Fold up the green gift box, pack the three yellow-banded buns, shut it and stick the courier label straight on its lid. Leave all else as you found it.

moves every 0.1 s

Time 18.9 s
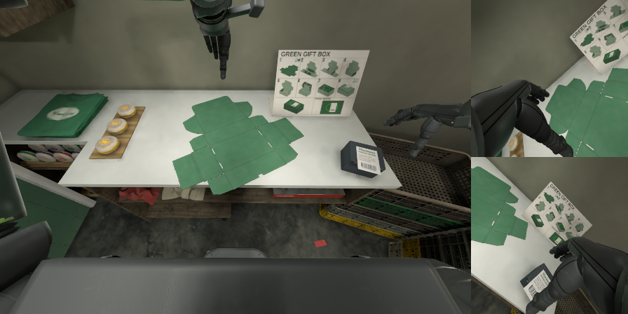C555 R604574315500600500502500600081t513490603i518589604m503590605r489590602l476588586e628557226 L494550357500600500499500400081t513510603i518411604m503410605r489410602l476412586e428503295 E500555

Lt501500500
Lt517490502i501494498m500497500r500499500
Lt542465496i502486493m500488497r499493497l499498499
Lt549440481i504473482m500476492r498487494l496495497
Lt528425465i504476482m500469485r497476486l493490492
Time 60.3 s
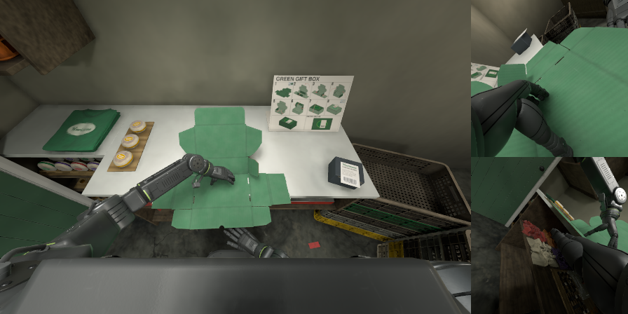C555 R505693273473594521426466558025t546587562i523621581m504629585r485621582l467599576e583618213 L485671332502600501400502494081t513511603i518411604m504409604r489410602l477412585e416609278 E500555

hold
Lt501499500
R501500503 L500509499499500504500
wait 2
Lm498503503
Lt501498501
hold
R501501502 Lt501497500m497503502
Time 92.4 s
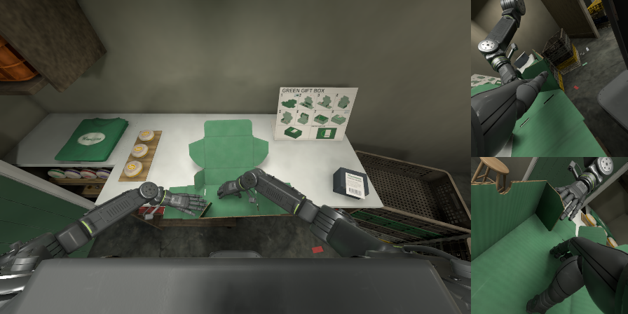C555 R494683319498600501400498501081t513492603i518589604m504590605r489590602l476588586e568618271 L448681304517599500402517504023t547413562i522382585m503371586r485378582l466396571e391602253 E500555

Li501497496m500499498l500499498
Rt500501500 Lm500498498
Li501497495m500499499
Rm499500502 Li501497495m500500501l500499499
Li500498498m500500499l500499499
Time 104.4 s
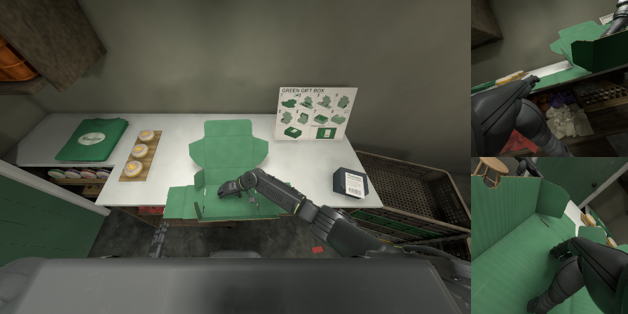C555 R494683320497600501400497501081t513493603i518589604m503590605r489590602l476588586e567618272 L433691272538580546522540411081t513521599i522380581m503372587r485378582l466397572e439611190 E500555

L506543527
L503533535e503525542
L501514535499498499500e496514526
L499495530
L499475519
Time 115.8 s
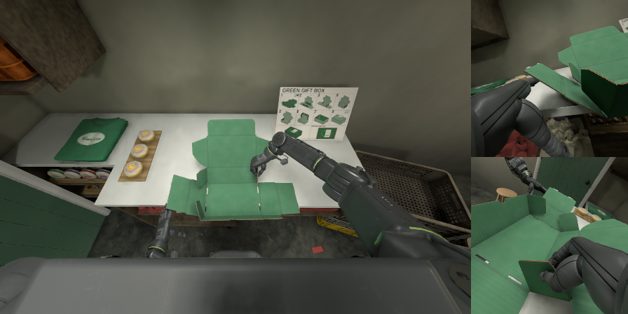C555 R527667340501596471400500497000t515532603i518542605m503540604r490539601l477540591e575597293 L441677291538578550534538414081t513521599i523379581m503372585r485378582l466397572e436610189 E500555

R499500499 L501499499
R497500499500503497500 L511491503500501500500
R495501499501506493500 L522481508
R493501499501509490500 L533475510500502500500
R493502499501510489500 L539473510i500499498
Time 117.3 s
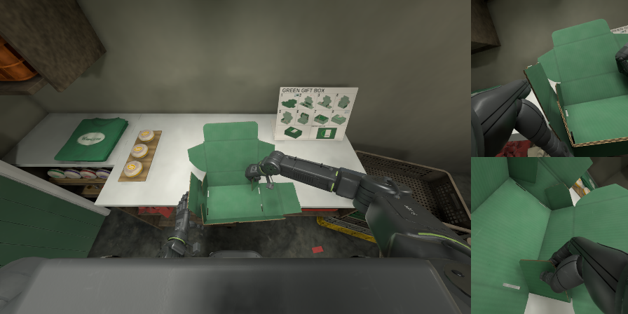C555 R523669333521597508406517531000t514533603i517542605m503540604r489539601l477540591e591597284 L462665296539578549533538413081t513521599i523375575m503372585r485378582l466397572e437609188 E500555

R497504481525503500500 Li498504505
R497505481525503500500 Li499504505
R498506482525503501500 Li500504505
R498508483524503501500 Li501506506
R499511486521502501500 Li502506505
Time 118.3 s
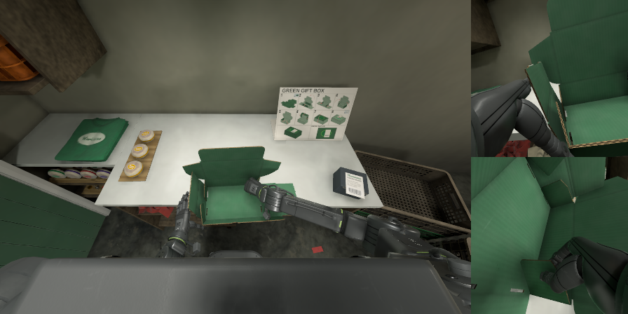C555 R521673326521585549408500539000t514533603i517542605m504540604r490539601l477540591e595610263 L462665296539578549533538413081t513521599i524379581m503372585r485378582l466397572e437610189 E500555

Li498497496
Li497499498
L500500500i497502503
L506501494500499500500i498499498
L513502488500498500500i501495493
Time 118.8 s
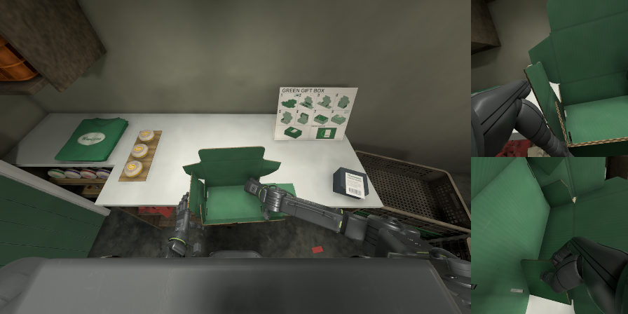C555 R521673326521585549408500539000t514533603i517542605m504540604r490539601l477540591e595610263 L463665295539578549533538414081t513521599i520378580m503372585r485378582l466397572e438609188 E500555

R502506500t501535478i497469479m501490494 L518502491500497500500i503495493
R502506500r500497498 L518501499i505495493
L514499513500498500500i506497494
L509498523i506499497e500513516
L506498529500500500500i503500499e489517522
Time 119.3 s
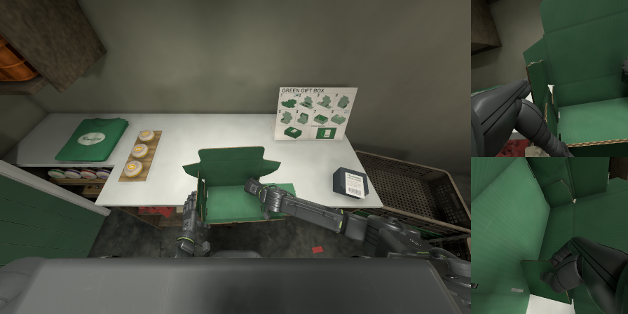C555 R521673326521585549408500539000t514532603i517541605m503540604r490538600l477540591e595610263 L468665297538578551536538415081t513521599i527374573m503372585r485378582l466397572e447610188 E500555

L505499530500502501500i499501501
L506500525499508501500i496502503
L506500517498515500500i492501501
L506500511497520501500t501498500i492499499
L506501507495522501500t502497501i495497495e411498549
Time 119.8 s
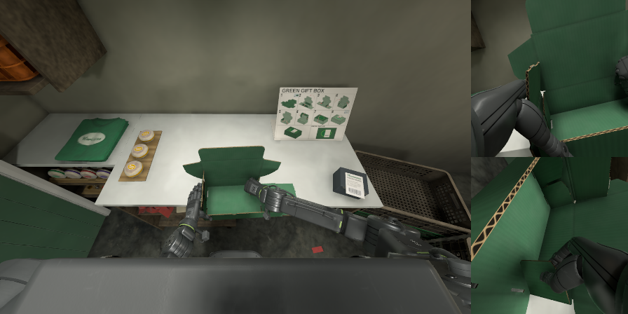C555 R521673326521585549408500539000t513532603i517541605m503539604r490538600l477540591e595610263 L472665305545578543522537410081t513521598i516376577m503372585r485378582l466397572e430616200 E500555

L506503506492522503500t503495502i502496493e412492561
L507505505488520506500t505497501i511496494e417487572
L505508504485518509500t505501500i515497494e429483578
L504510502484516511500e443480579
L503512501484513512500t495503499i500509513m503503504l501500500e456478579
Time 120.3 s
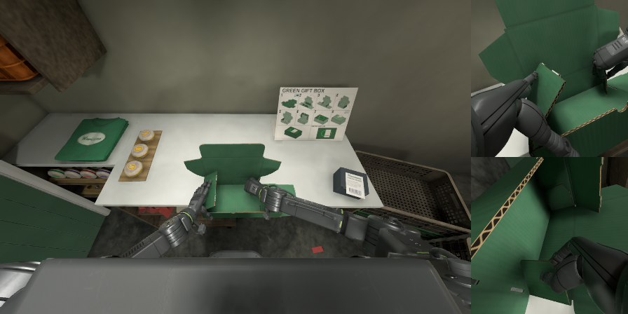C555 R522673326521584549408500539000t513532603i517541605m503539604r490538600l477540591e595610263 L475666306545587520497524403081t519520599i529373571m502368581r485378581l466397572e402612225 E500555

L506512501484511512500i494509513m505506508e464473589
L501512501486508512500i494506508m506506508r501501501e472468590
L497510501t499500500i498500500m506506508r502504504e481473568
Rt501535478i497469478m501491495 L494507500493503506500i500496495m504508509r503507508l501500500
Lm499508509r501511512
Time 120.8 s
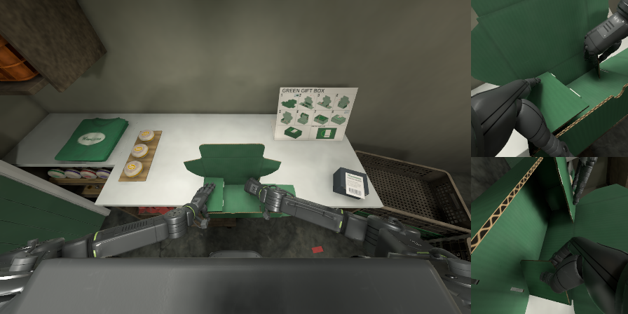C555 R521673326521585549408500539000t513532603i517541605m503539604r490538600l477540591e595610262 L474669306535593507488512402081t514521599i522380583m509372587r489375578l468396571e392603252 E500555

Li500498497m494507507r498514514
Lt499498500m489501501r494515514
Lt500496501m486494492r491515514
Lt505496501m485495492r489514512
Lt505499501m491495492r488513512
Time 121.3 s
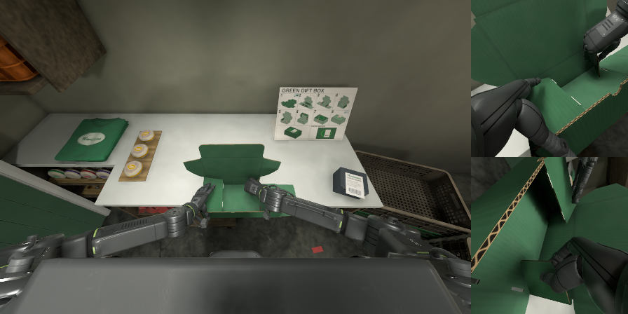C555 R521673326521585549408500539000t513532603i517541605m503539604r490538600l477540591e595610263 L474669306534594506486512402081t515519599i522381583m496371585r486377581l468397571e391602254 E500555

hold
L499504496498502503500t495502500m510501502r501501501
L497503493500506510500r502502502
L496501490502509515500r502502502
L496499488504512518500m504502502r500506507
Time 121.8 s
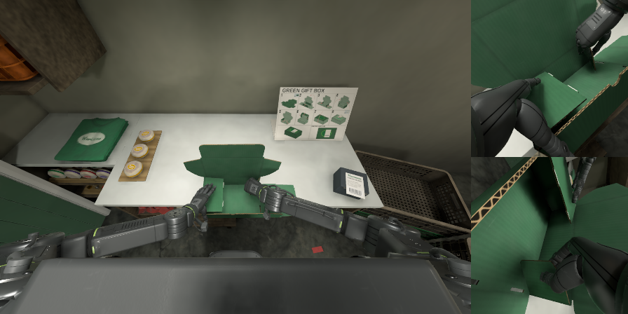C555 R521673326521585549408500539000t513532603i517541605m503539604r490538600l477540591e595609262 L473670303524597507478512403081t513520600i522381583m504370585r486376579l468397571e392601254 E500555

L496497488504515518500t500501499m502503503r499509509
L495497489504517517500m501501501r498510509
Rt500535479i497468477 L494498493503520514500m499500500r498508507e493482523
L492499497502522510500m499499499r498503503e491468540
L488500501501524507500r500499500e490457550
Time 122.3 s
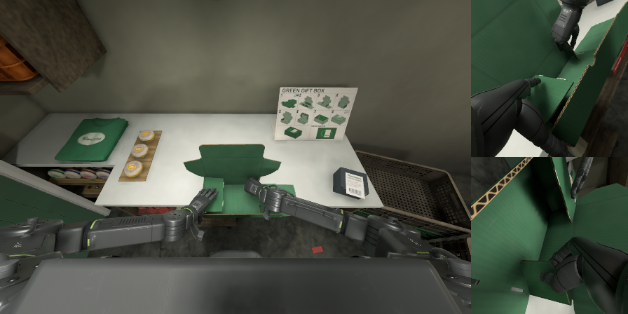C555 R521673326521585549408500539000t513531603i517541605m503539604r490538600l477540591e595610262 L470669301506599510452511413081t513521599i522381583m504372586r483384587l468397571e390597261 E500555

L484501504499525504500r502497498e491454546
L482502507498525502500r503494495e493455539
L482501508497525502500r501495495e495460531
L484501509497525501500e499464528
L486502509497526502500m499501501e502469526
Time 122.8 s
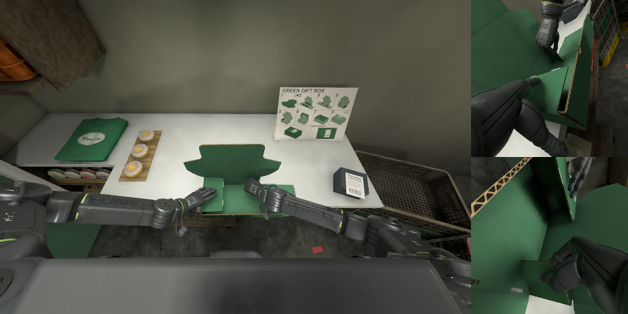C555 R521673326521585549408500539000t513531603i517541605m503539604r490537600l477540591e595610262 L464669303506600506425509434081t513521599i522380583m503370584r485379583l468397571e387581276 E500555

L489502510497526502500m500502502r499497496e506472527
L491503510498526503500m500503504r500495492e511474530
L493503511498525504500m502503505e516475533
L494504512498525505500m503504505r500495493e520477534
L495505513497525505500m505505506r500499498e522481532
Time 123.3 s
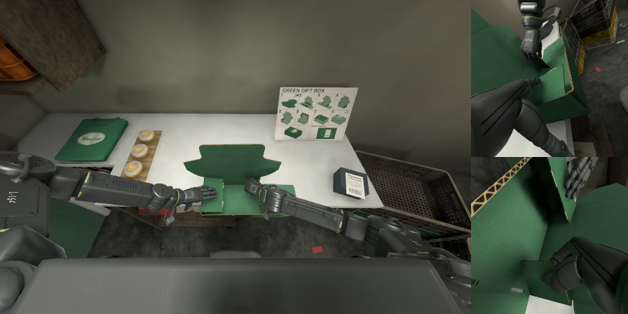C555 R521673326521585549408500539000t513531603i517541605m503539604r490537600l477540591e595610262 L461670307504600503407505463081t513521599i522380583m503372588r485374577l468397571e391571286 E500555

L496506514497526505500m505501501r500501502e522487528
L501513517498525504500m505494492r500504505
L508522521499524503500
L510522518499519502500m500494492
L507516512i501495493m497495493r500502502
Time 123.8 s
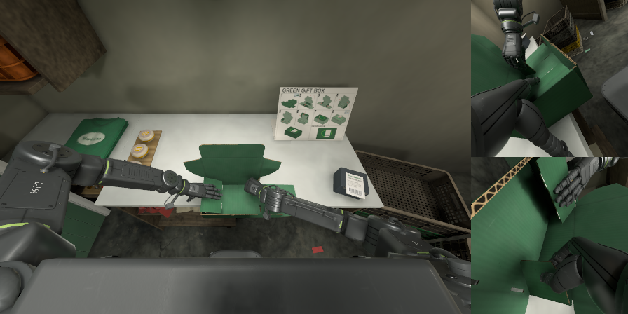C555 R521673325521585549408500539000t513531603i517541605m503539604r490537600l477540591e595610262 L463676314501600500400501494081t513521599i522379581m507367581r485377581l468397571e400573294 E500555

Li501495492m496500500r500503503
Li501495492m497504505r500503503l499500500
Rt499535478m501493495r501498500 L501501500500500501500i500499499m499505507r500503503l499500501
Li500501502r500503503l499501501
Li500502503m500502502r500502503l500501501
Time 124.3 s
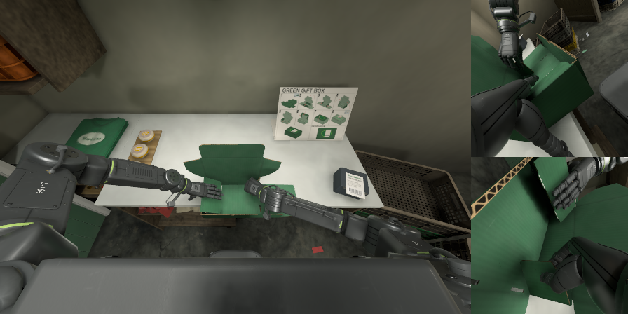C555 R521673325521585549408500539000t513531603i517541605m503539604r490537601l477540591e595610262 L463677315501600500400501497081t513521599i523376577m504370585r485379582l467396571e401574295 E500555

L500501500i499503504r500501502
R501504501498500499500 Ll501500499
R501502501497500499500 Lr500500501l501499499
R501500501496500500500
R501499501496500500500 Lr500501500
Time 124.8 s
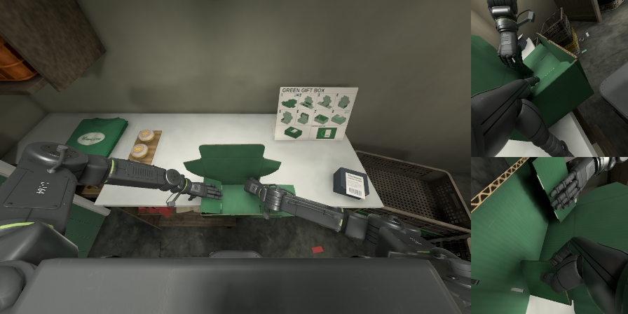C555 R521673325521586547408501539000t513532603i517541605m503539604r490537601l477540591e595609263 L463677314501600500400501497081t513521599i522379581m504371585r485378583l468396570e402574295 E500555

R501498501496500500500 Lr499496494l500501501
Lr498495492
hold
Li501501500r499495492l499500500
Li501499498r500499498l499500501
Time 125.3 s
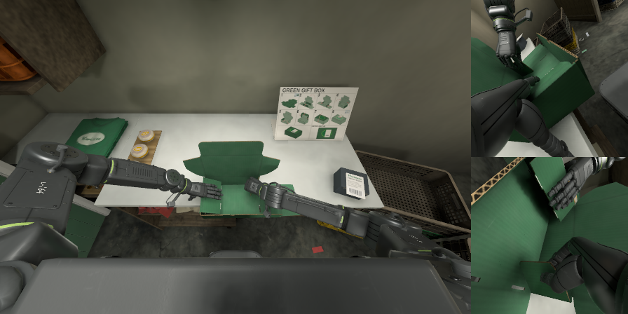C555 R522672325521587544408502539000t512531603i517541605m503540604r490538602l477540591e596608264 L463677314500600500400500497081t513521599i522379581m504371585r484375578l468396571e401574294 E500555

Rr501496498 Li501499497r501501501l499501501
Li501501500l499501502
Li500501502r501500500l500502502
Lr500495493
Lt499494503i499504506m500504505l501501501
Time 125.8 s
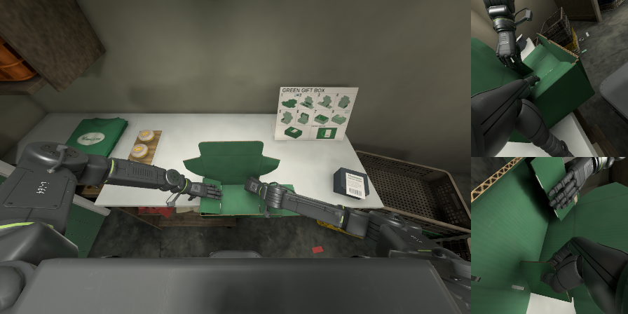C555 R522672325521587544408502539000t512531603i517541605m503540604r491539602l477540591e596608264 L463677314500600500400500497081t513520599i523379581m504371586r485375579l467397572e402574294 E500555

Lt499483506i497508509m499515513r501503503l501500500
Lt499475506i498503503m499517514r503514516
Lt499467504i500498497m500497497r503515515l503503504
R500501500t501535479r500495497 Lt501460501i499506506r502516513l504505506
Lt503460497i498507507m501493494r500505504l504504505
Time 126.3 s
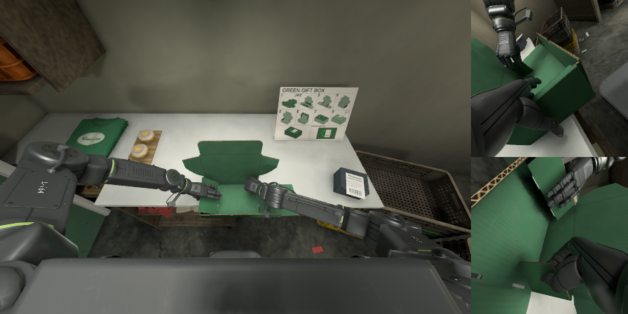C555 R521672325521587544408502539000t512531603i517540605m503540604r490539602l477540591e596608264 L463677314500600500400500497081t512477606i521385588m503374589r488393596l471400576e402574295 E500555

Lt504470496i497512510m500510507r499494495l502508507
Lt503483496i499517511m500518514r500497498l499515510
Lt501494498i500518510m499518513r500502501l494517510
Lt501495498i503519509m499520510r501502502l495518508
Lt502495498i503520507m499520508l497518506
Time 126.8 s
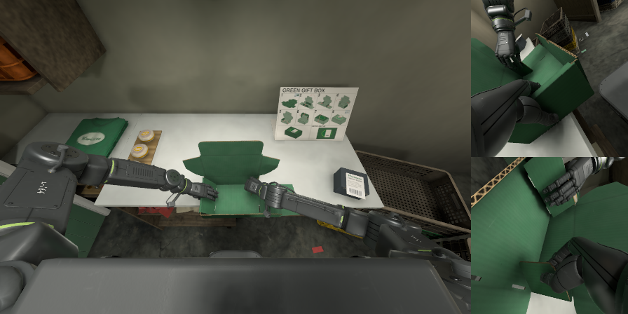C555 R522672325521587544408502539000t512531603i517540605m503540604r490539601l477540591e596608264 L463678314500600500400500497047t514464604i521409603m503399605r488391594l468419588e402574294 E500555

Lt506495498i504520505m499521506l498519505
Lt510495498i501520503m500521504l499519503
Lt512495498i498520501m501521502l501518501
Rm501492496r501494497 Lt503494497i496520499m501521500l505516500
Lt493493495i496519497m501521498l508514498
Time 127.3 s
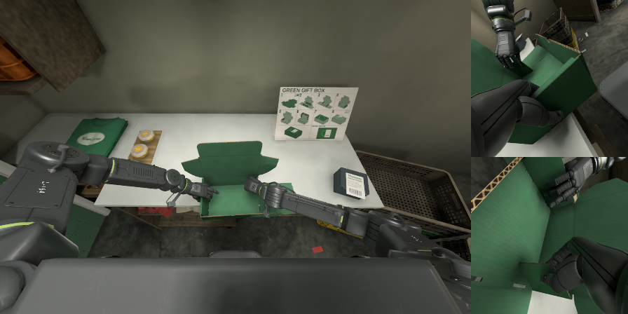C555 R521672325521587544408502539000t512531603i517540605m506540604r489539602l477540591e596608264 L463677314500600500400500497018t522466605i521437607m503432610r488390594l469441592e402574295 E500555

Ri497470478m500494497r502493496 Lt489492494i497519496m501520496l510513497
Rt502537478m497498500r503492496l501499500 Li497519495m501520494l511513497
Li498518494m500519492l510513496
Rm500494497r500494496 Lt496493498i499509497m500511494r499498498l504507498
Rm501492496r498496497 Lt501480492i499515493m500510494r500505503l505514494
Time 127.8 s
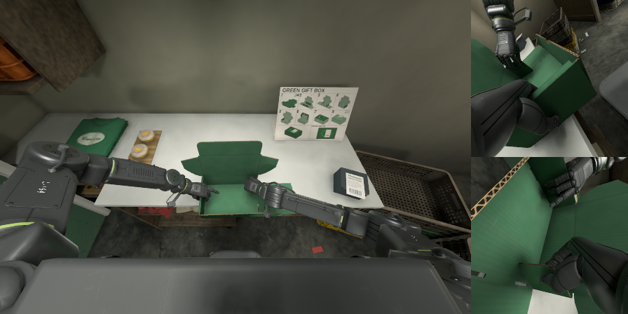C555 R521672325521587544408502539000t512530604i517539604m504540605r491540602l477540592e596608264 L463677314500600500400500497005t514469604i518452603m503451605r488390593l477452590e402574295 E500555

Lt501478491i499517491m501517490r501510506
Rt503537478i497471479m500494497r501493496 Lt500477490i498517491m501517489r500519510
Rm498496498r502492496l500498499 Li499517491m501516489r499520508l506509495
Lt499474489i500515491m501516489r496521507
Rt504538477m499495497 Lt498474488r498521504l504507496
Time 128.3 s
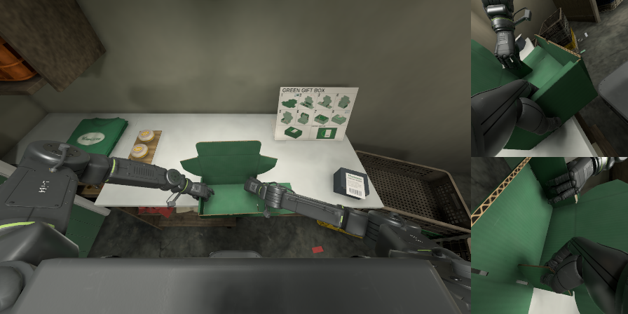C555 R521672325521587544408502539000t511530604i517538604m504540605r489540602l477540592e595608264 L463678314500600499400500498003t515471605i519455602m503455603r487414605l479456589e402574295 E500555

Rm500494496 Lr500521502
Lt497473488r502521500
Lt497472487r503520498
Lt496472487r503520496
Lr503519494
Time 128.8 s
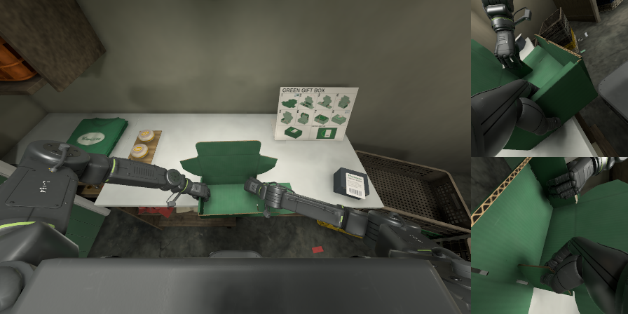C555 R521672325521587544408502539000t511530604i517538604m504540605r490540602l477540592e595608264 L463678314500600499400500497003t514471605i519456602m504455603r489450604l478456589e402574295 E500555

Lr503518492
hold
Lt500473488r502517490
Lt500472487r501516490
Rt505538477i497473480r502492495 L499501500t499471487
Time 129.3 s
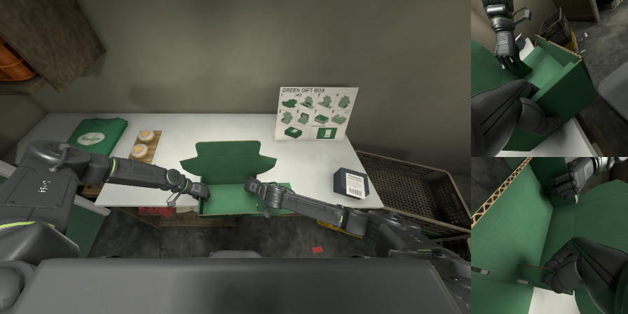C555 R521672325521587544408502539000t511530604i517538604m504540605r490541602l477541592e595608264 L463678314500600499400500498003t514473605i519457601m504457603r490457601l479457588e402574295 E500555

L499504500r502514491e497509494
L499507500t498470486i497512493m501513491e497512492
Rt506538477r500494496 L499509499t497469486e497514491
L499509499e498514492
L499512499e498514491
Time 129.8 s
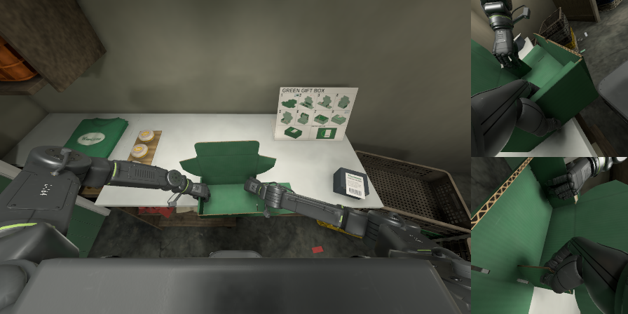C555 R521673325521587544408503539000t511530604i517538604m504541605r491541601l477541592e595608265 L463679315500600500400500498003t513475605i520459600m504459601r490459600l479459587e402577294 E500555

L498512499e499514492
Le499512493
hold
hold
hold
Lt504468487i497508496m501509495r501508495
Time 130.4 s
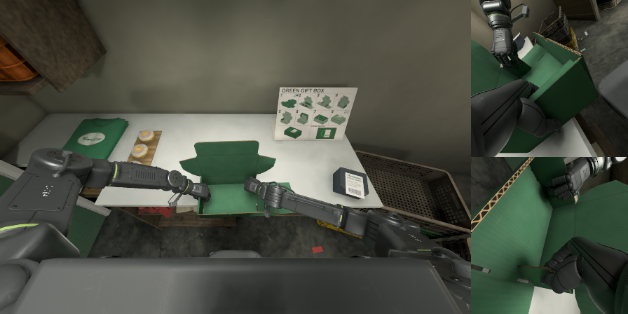C555 R521673326521587544408502539000t511530604i517538604m504541605r491542601l477542592e595608265 L463680315499600500400499498003t512476605i520460599m504460600r490461599l480460587e402578294 E500555

Lt502476492i500499502m500505497r501507496
Rt507538476i497474481 Lt500497500i503482508m500491504r500498501l501498501
Lt500519501i503464508m498471507r499478507l497485506
Lt500533499i499463504m501458505r498460505l496466505
Lt501532497i496469497m501463501r499459501l495460499
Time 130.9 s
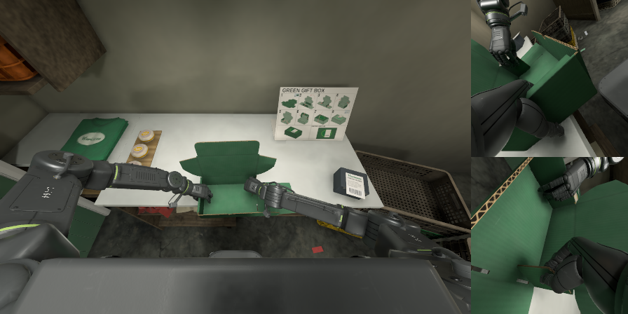C555 R521672325521587544408503539000t512530604i517538604m504540605r491541601l477541592e595608265 L463682315500600501400500498048t512491607i522427608m501433607r490439605l477444593e402579293 E500555

Lr500475498l499474495
Lt500508498m501490498r501486497l501485493
Li499497499m501496499l501492496
hold
hold
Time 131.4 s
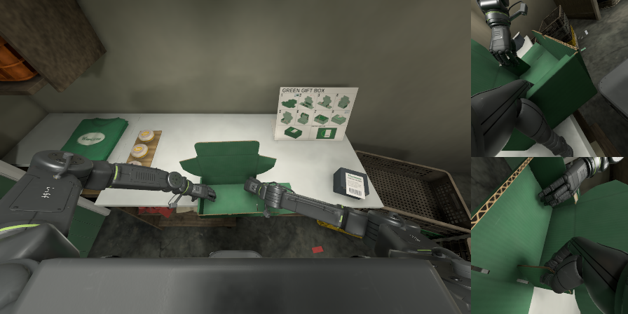C555 R521672325521587544408503539000t512530604i517538604m504540605r491541601l477541592e595608264 L463682315499600501400499497081t513511603i518411604m503411605r490411602l477415587e402579293 E500555

L499506498
Rt508538477r500494497 L499509498
L499513498e500517491
L499515498e501519490
L498515498e501518490
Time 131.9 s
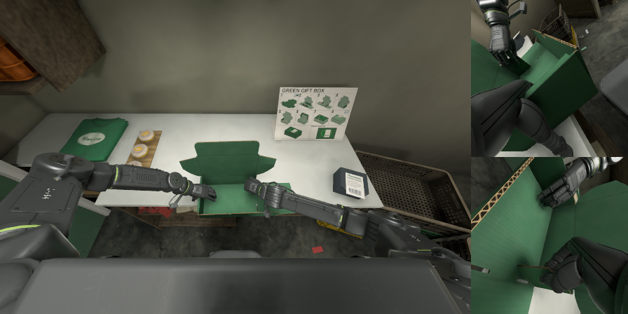C555 R521673326521587544408502539000t512530604i517538604m504540605r490541601l477541592e595608265 L463682316500600502400500497081t513511603i518411604m504411605r490410602l476412586e402581293 E500555

hold
hold
hold
hold
hold
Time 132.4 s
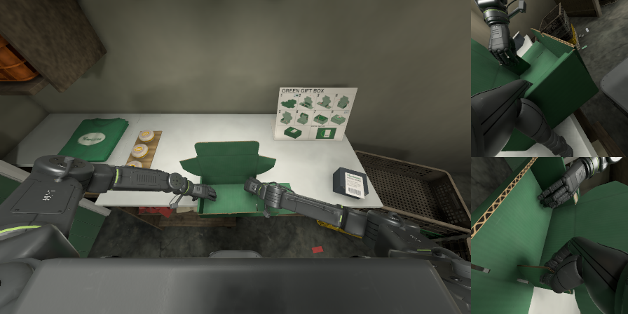C555 R521673326521587544408502539000t512530604i517538604m504540605r490541601l477541592e595608266 L463683316499600504400499497081t513511603i518411604m504411605r490410602l476412586e401582292 E500555

L498491497
L497470497
L498449497
L502435498e481449503
L513436497e489455505
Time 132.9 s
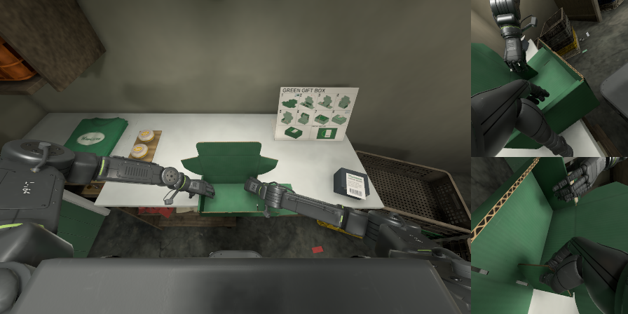C556 R522672325521587544408503539000t513530604i517539604m504540604r490540601l477540591e596608264 L463668315500600501400500497081t513511603i518411604m504411605r490410602l476412586e399570292 E500555

L527445498e501465510
Rt507538476i497474481r501495497l498498499 L544463502499499501500e519477521
L556482505e535491529
L560504505e542515527
L556523503500499500500e537537516
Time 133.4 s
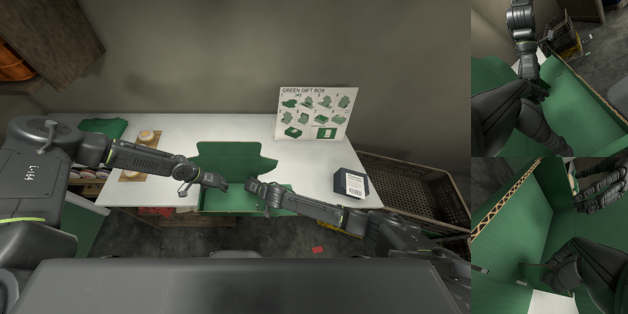C556 R521673325521587544408502539000t513530604i517539604m504540604r491540600l477540591e595608264 L481659316499600500400499496081t513511603i518411604m504411605r490410602l476412586e405562300 E500555

L539542500e528554502
L522554499e520560491
L509556498e515557485
L502552498
L499544498
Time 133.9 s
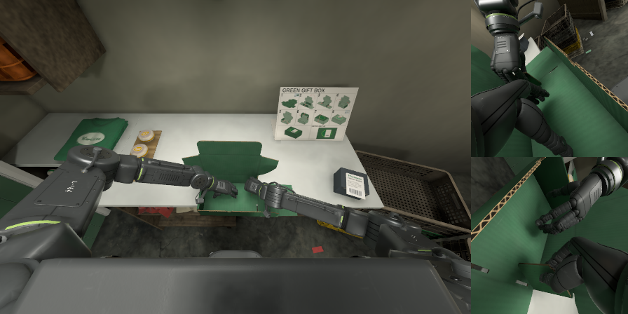C556 R522672325521587544408502539000t513530604i517539604m504540604r491540600l477540591e596608264 L489678316499600499400499496081t513511603i518411604m504411605r490410602l476412586e414583299 E500555

L499535498
L499523498
hold
hold
Lm499499502
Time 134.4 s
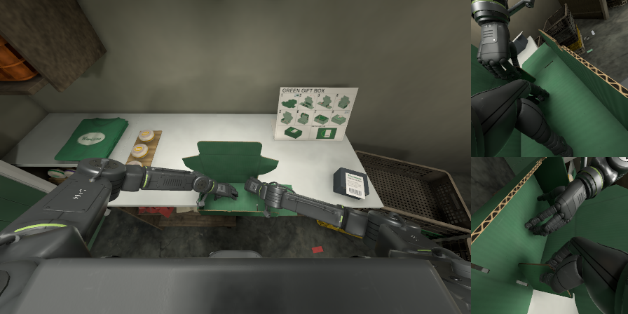C555 R522673326521587544408502539000t513530604i517539604m504540604r491540600l477540591e596608265 L489684317501600501400501495081t512511603i518411604m504411603r490410602l476412586e416590296 E500555

Lm499499503
hold
Rt505530485i498478486m500495497r500497498l499499500 Lm499498503
Rt501511496i499492496m500498499r500499499 L498509498499500503500
Rt500499500i500501500m500501500r500501500l500501500 Lt501499500
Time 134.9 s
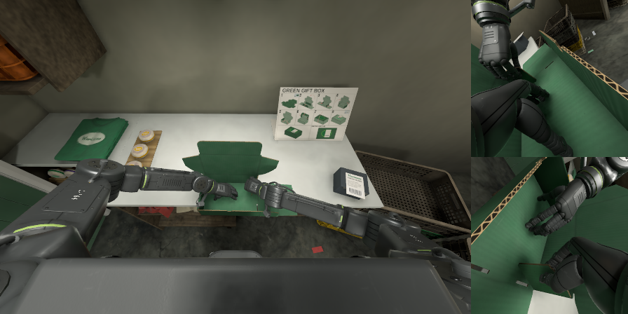C555 R522673326521587544408502539000t513530604i517540605m503541605r490540600l477540591e596608265 L489683317502600501400502495081t512511603i518411604m504411605r490410602l476412586e415590295 E500555

Rt500499500i500501500m500501500r500501500
Rt500499500i501501500m500502500r500502500l500501499 L499509499m499498502
Rt501499500i500502500m500503500r500503500l500503500
Rt501496500i500508500m500508500r500507501l499507500
Rt501490500i500514500m500513500r500512501l499514501
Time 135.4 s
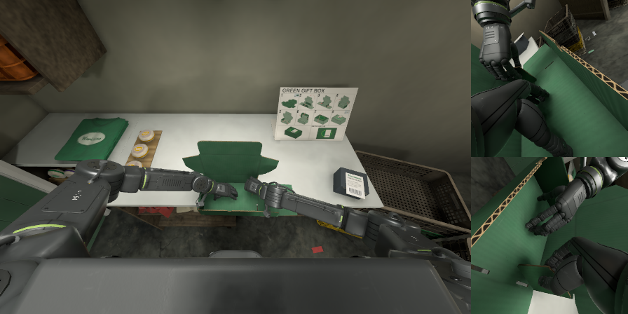C555 R522673326521587544408502539006t513526604i517544605m503545605r490544601l477543591e596608265 L489683317503600501400503495081t513511603i518411604m504411605r490410602l476412586e415591295 E500555

Rt500490500r499512501 Lm498497502
Rt500492500m500507501l500510501
Rt500498500l500506500
Rt500502500 Lm498497501
R500497499 Lt501499500
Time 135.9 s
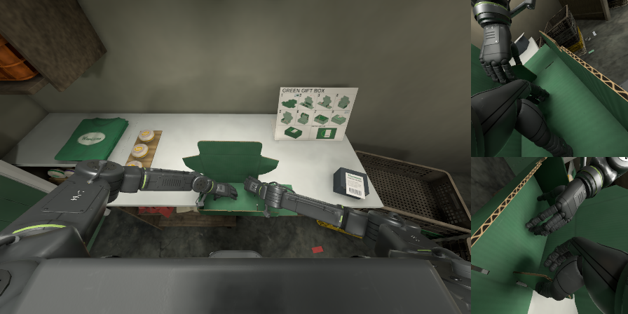C555 R522673326521587544408502539027t513517604i517556605m503556605r489556602l476558592e596608265 L489683317503600501400503495081t513510603i518411604m504411606r490410602l476412586e415591295 E500555

R497483491t500503501
R495468483t500503501e511491500 Lt501498500
R504464480496497503500t500503500e523481501 Lt501498500m498497500
R517470481491494506500e532469502 Lt501497501
R531480485486492508500 Lt501497501
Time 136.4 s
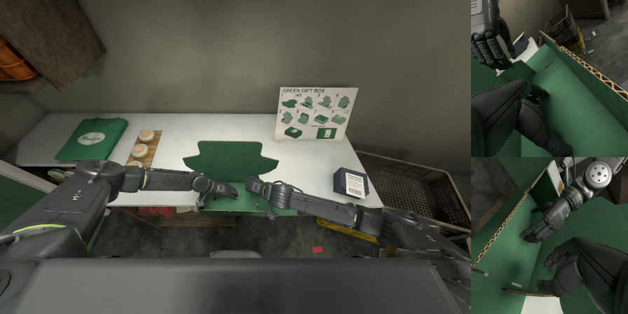C555 R522663320518589542407501537023t513520605i517556605m503556605r489556602l476559591e602603265 L489683317503600501400503495081t513509603i518411604m503410605r490410602l476412586e416591295 E500555

R539489489484491510500t500501500
R544494492483490511500t500502500 L500509499
R545495494482490511500 Lt500497501
R545496496483491511500t500501500
R545497499484493510500
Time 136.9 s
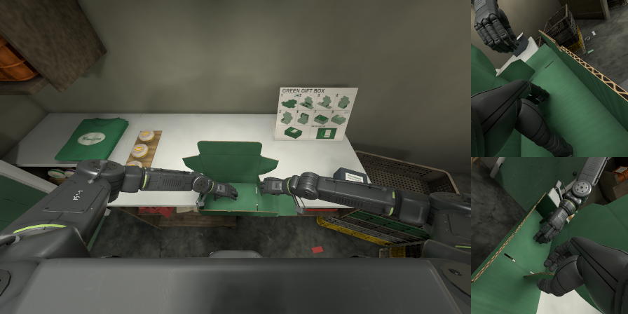C555 R538661315499598520403495522021t513522605i517556605m503556605r489556602l476559591e615584267 L489684317502600501400502495081t513509603i518411604m503410605r490410602l476412586e415591295 E500555

R546498501484494510500e514470500 Lt500497500
R547498502484494510500 Lt500498500
R538497501487494510500 Lt500497500
Lt500498500m498497502
hold
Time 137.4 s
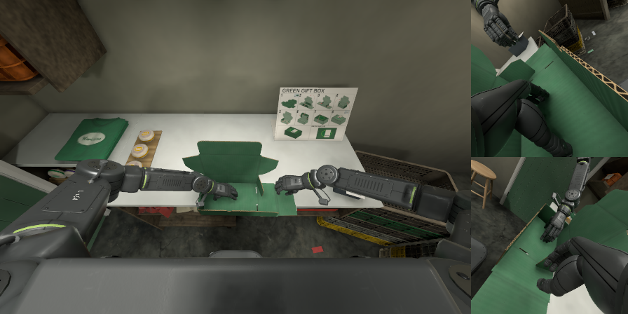C555 R552660314487599503402487516021t513522605i517556605m503556605r489556602l476559591e619577265 L489684317502600501400502495081t513508603i518411604m503411605r490410602l476412586e415591295 E500555

R504499501
Lm498496501
hold
Lm498496501
hold
Lm498495501
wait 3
Lm498495500
hold
